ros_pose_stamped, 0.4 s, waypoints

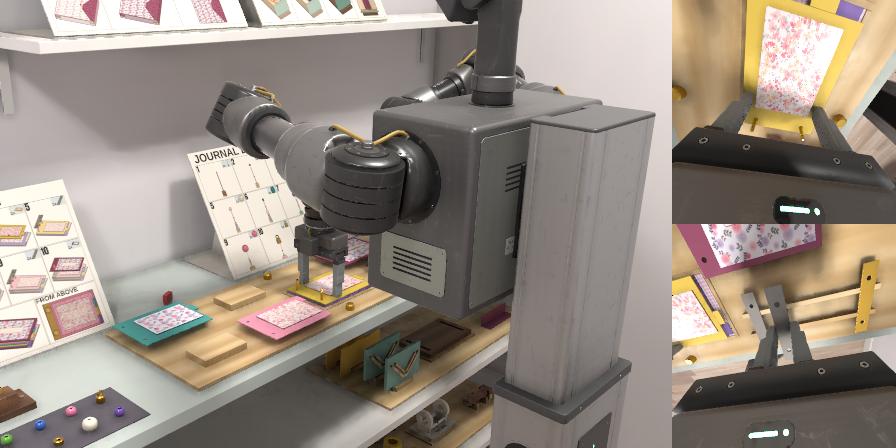R 436 -269 899, 0 0 -100, 5 -100 0, 19. L 460 -48 854, 0 0 -100, -100 -5 0, 84. Base. Camera -556 946 1466, 66 -68 -32, -71 -70 1
right_pose: {position: {x: 0.4357, y: -0.2690, z: 0.8991}, orientation: {x: 1.000, y: 0.023, z: -0.001, w: 0.000}}
right_gripper: {position: 0.0190}
left_pose: {position: {x: 0.4600, y: -0.0482, z: 0.8540}, orientation: {x: -0.724, y: 0.690, z: 0.000, w: 0.000}}
left_gripper: {position: 0.0839}
base: {forward: 0.0000, left: 0.0000, turn_left: 0.000}

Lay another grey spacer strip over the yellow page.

right_pose: {position: {x: 0.4446, y: -0.1749, z: 0.9024}, orientation: {x: 1.000, y: 0.023, z: -0.003, w: 0.000}}
right_gripper: {position: 0.0140}
left_pose: {position: {x: 0.4676, y: -0.0174, z: 0.8959}, orientation: {x: -0.724, y: 0.690, z: -0.001, w: 0.000}}
